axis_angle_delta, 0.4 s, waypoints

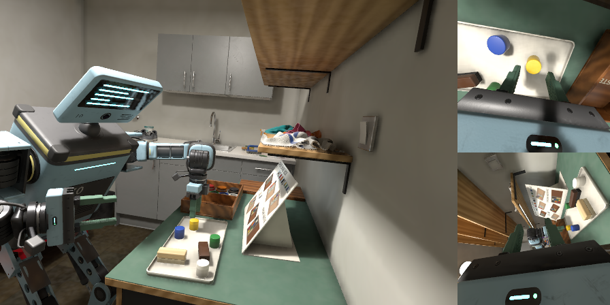R 506 -230 1012, 60 80 1, 1 0 -100, 44. L 510 168 875, -1 0 -100, -22 98 1, 53. Base. Camera 959 -644 1259, -37 92 -15, 92 39 9

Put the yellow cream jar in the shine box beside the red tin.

right position: 0.0 0.0 0.0
left position: -0.1 -0.5 -4.5; rotation: -0.62 0.56 -0.55 0.1; gripper: 4.9
